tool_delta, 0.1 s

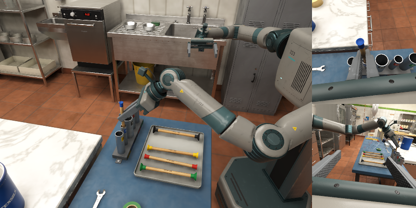R 250 422 1067, -14 10 -99, -99 3 14, 128. L -128 506 637, -72 69 9, 13 0 99, 10. Camera 1534, 0 57 82, 100 0 0

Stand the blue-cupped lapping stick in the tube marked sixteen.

R500500500500500500500 L496500504500500500490
